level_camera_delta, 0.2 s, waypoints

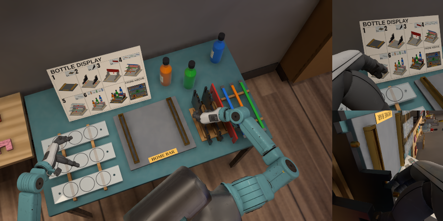R 184 1407 563, -21 76 61, -94 1 -34, 28, tips 15 26 124, 21 69 126, 4 68 125. L -360 1252 333, 60 77 23, 36 0 -93, 96, tips 15 12 123, 21 -106 124, 4 -106 125. Base. Camera 1493, 1 93 38, 100 -1 0

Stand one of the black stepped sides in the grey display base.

R500500500500500500478t501515497i501490497m500491496 L500500500t500500500i500500500m500500500
